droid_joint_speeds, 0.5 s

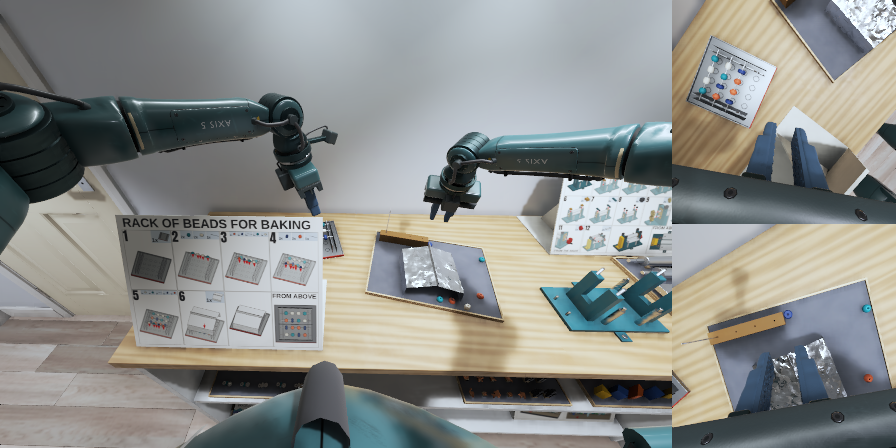R joints 107 40 -125 80 -88 60 60, 595 -296 173, 27 -11 -96, -33 -94 1, 24. L joints 103 16 -106 72 -71 71 -17, 557 31 241, 8 -20 -98, -93 -36 0, 18. Torso joints 485. Base. Camera 113 -3 571, 76 -3 -65, -4 -100 0

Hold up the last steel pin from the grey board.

[0.00, 0.01, 0.00, 0.01, 0.00, 0.00, 0.00, 0.78, -0.04, -0.21, 0.05, -0.19, 0.02, 0.05, -0.13, 0.84, 0.000, 0.002, -0.014, 0.159]
